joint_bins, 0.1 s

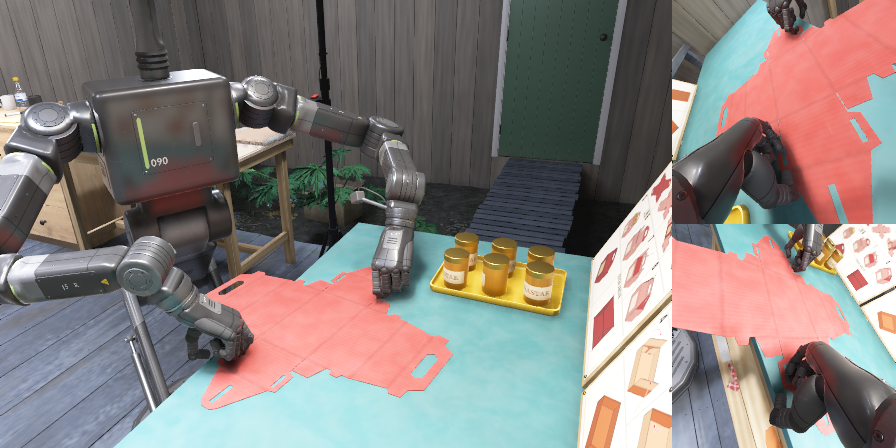R joints 55 35 -63 98 69 -67 -17, 455 -84 -1, -4 -11 -99, 34 93 -12, 17, tips 17 24 106, 17 69 107, 6 44 75, -10 40 66, -21 39 60. L joints 47 61 -55 99 83 -59 -29, 450 286 -2, -7 10 -99, -56 82 12, 17, tips 17 -24 106, 17 -67 107, 6 -43 74, -10 -40 66, -21 -39 60. Torso joints 269. Base. Camera 1172 -270 554, -78 48 -40, 54 84 -5

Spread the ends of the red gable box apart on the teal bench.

128 128 128 130 125 128 136 55 128 128 128 128 128 128 128 128 128 128 128 128 128 128 128 135 124 123 118 133 126 118 63 128 128 128 128 127 128 128 128 128 128 128 128 128 128 128 127 128 128 128
